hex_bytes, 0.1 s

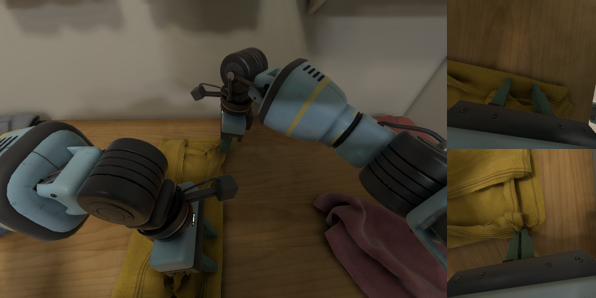R 3 381 389, -18 98 0, 0 0 100, 3. L -23 374 133, 38 93 0, 1 0 -100, 43. Base. Head 0 45. Camera 404, 0 71 71, 100 0 0

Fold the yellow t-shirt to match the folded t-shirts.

80A8057ED800800800F387EE8007F98008008009CF800800800800800
